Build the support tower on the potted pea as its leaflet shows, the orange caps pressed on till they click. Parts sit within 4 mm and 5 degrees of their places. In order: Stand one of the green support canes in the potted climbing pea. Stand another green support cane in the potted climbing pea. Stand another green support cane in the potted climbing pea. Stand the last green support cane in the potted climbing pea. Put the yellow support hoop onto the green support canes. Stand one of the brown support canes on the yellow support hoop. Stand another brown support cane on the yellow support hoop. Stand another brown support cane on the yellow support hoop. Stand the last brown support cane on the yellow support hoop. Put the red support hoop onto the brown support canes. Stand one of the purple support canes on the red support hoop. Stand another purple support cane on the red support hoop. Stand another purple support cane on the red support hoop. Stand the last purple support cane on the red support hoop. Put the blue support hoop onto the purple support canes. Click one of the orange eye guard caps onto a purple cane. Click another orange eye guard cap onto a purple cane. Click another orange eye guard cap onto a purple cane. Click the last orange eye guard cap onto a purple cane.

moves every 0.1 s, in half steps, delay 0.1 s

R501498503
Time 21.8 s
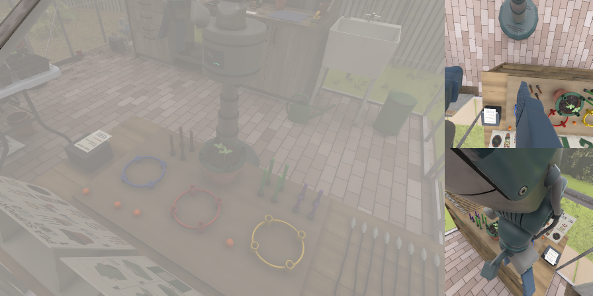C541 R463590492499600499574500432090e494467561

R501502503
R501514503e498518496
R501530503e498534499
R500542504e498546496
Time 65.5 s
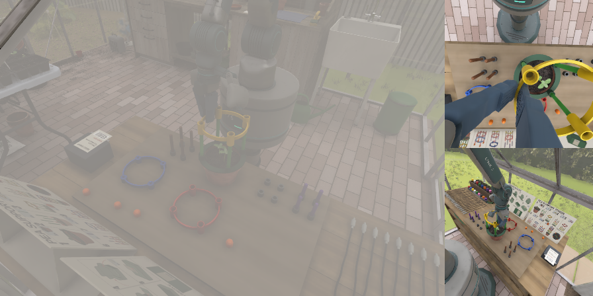C541 R493621424501600498570498428005e525484478

hold
hold
R502494504
R504476500
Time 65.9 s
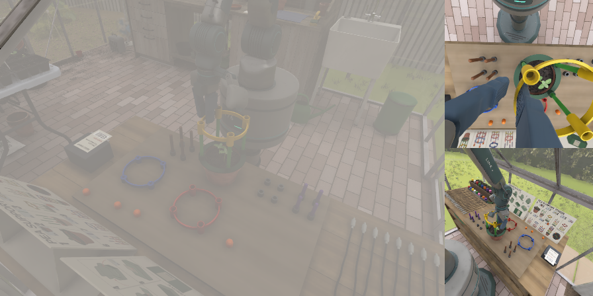C541 R493621424501600498570498428020e524485478

R503454499500502500500
R494440501500512500500
R481440504500520500500
R459464512500526500500
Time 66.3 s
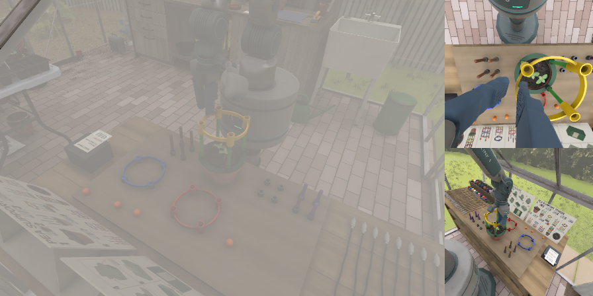C541 R492611424501600497565498424020e528483484

R440492516502530501500
R430524519502532501500
R430546519502534501500
R436558521502536501500
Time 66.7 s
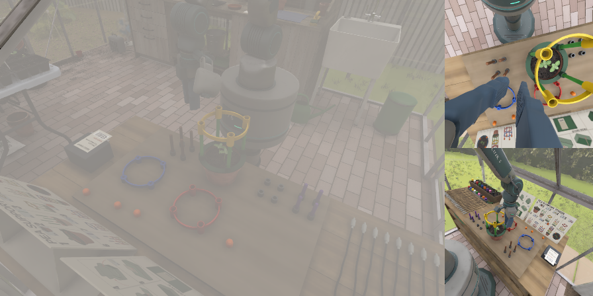C541 R479612427500600498546498411020e524483484

R443562518502536501500
R458572513501536503500
R475582510501534503503
R488582507501532503503
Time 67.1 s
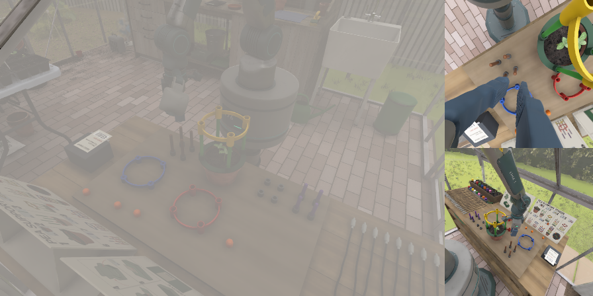C541 R468628430500600499520499402020e511489475

R495576504501530503503
R498560503501522503500
R501542503499512502500
R502526501499506502500
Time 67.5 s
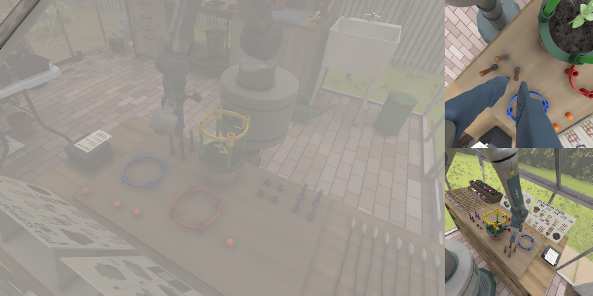C541 R466643430500600500501500400023e501496466

R502516501
R502506501
hold
hold
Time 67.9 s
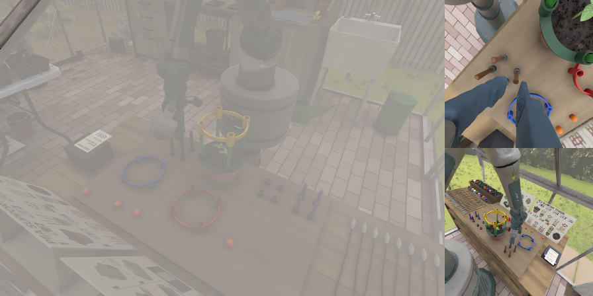C541 R466646430499600499499499400023e499499463

R502498501
hold
R503498499
hold
hold
R502498501
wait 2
R502514501
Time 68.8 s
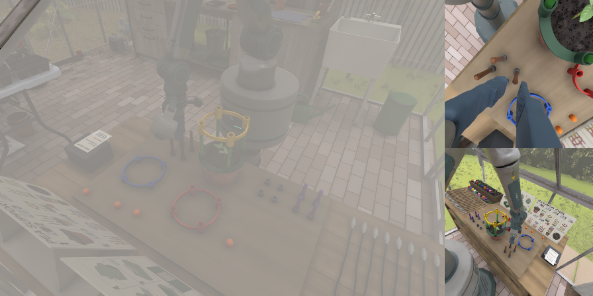C541 R466646430499600499499499400023e499499463

R502530501
R502542501
R501544503
R501532506
